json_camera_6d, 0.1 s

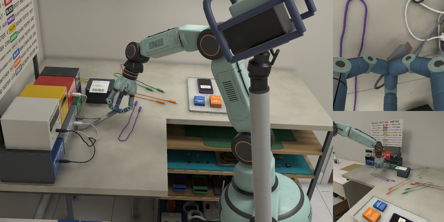R -199 3 1467, -36 89 27, -85 -44 30, 0, tips 0 -7 132, 7 4 130, -7 8 133. Base. Camera 1683, 6 -86 -51
{"arm": {"position": [-0.199, 0.003, 1.467], "rotation": [-0.383, 0.120, -0.916, -0.849, -0.436, 0.298], "gripper": 0.000, "thumb": [0.000, -0.007, 0.132], "index": [0.007, 0.004, 0.130], "middle": [-0.007, 0.008, 0.133]}, "base": [0.000, 0.000, 0.000]}

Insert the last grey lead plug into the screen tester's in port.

{"arm": {"position": [-0.226, -0.009, 1.507], "rotation": [-0.555, 0.018, -0.831, -0.695, -0.559, 0.452], "gripper": 0.000, "thumb": [0.000, 0.003, 0.126], "index": [-0.002, -0.001, 0.124], "middle": [0.005, -0.003, 0.123]}, "base": [0.000, 0.000, 0.000]}
